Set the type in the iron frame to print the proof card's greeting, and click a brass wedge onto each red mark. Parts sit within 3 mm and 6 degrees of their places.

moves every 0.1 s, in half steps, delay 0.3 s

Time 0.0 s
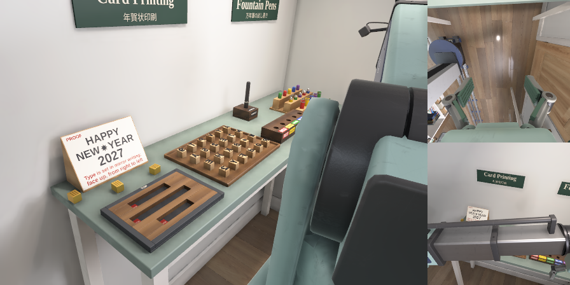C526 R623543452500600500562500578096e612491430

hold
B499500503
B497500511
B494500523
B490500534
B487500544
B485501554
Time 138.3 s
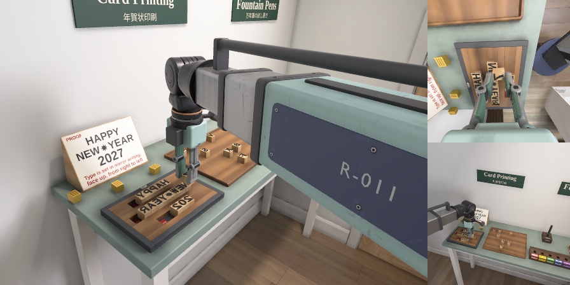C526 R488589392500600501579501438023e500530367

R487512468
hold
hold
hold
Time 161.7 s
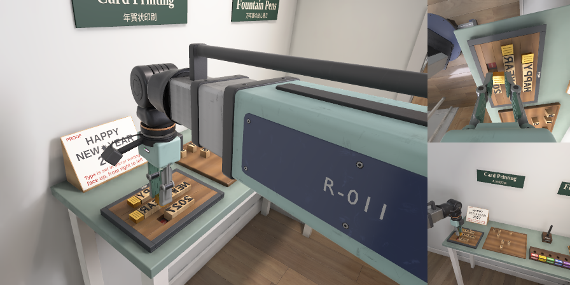C526 R477589371500600500428500570023e492531351

hold
hold
R501508502
R501518502
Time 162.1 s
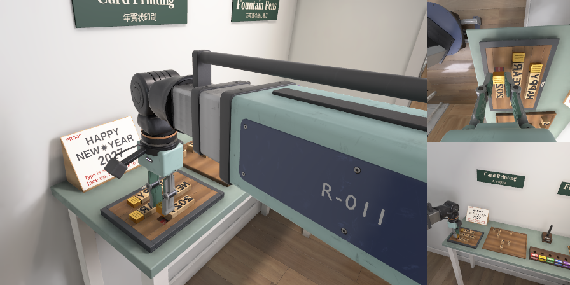C526 R478591367500600500421500562023e493532348

R499526503
R498528501
R500526500
R500522500
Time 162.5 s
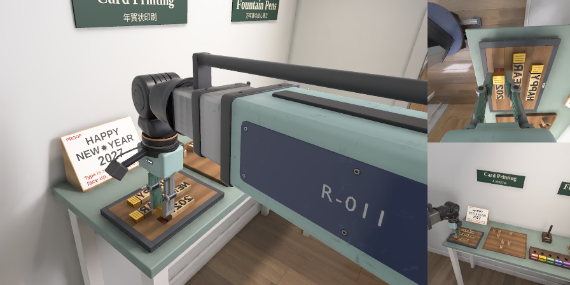C526 R478593368500600499422500562023e494533348

R500516500
R500514500
hold
hold
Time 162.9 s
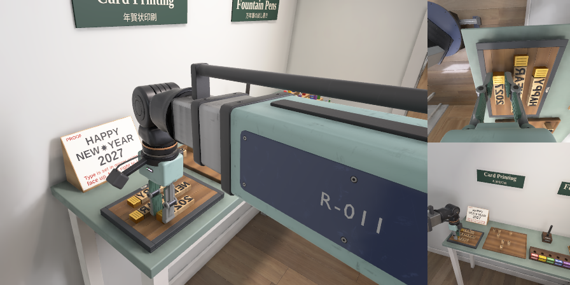C526 R478596368500600499422500562023e493536348

hold
R500510500
R500518500
R500524500
R500528500
R500530500
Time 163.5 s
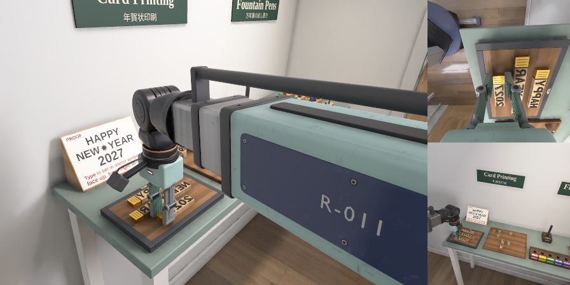C526 R478598368500600500422500562023e493537348

hold
hold
R500522500500500500500
hold
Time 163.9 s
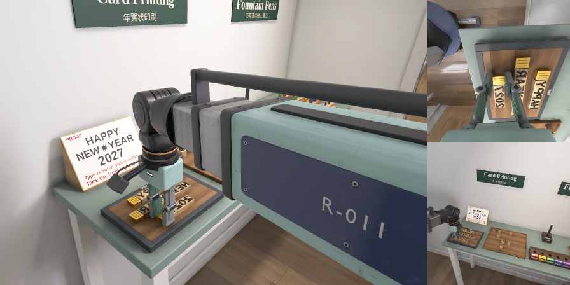C526 R478599368499600500422499562024e493538348

hold
R500514500
R500506500
R500502500
R500496500
hold
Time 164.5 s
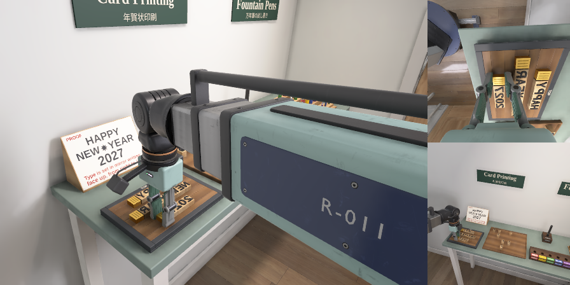C526 R478599368500600500422500562023e493539348

hold
hold
R500496500500500500510
R500496500500500500507
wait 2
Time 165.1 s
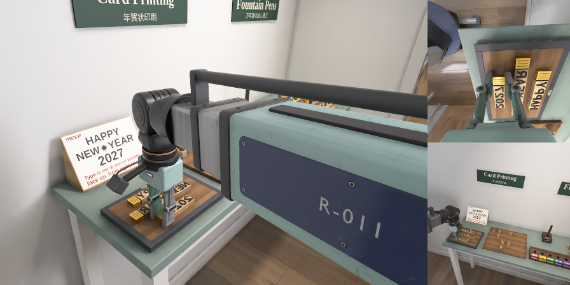C526 R478599368500600500422500562023e493538348

R500494500
R500482500
R500458500
R499432503
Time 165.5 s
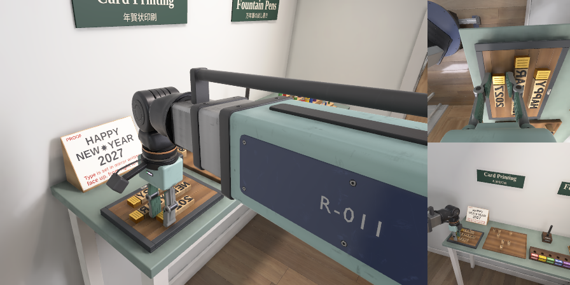C526 R478598368500600500422500562030e493538348

R496406511500500500540
R489388523500500500540
R481386538500500500540
R475392550500500500540
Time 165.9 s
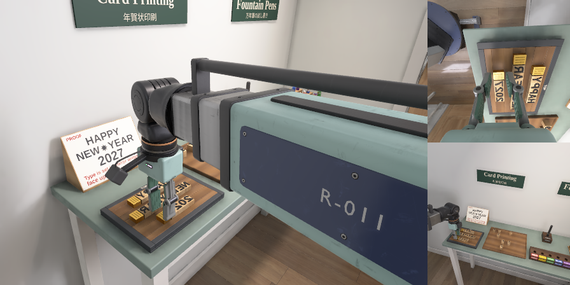C526 R478593368500600500422500562030e493533348

R475412550500500500540
R480436541500500500525
R486460527
hold
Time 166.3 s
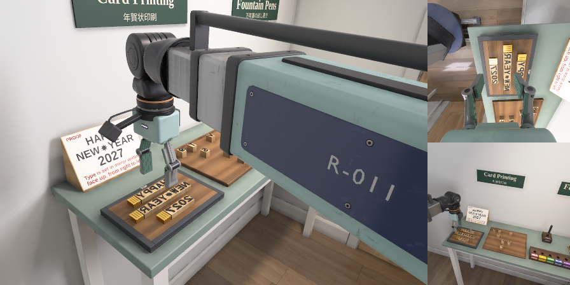C526 R476577372500600500422500562059e491518353

hold
hold
hold
hold
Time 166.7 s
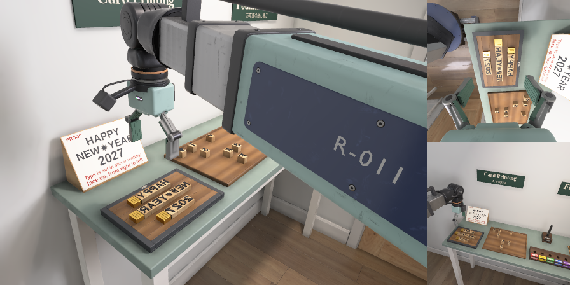C526 R473566378500600500422500562095e488511358

hold
hold
hold
hold
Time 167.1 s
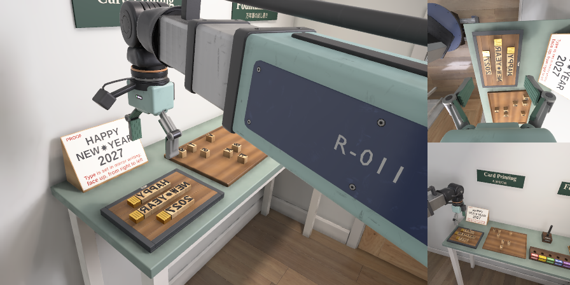C526 R473566378500600500422500562095e488511358

hold
hold
hold
hold
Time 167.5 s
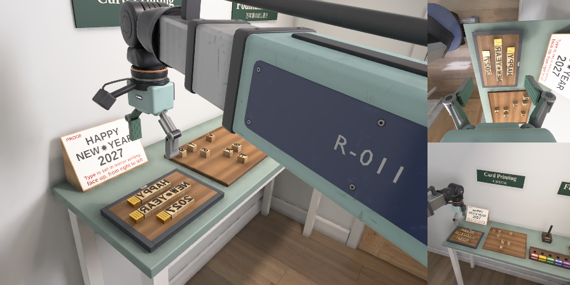C526 R473566378500600500422500562095e488511358

done
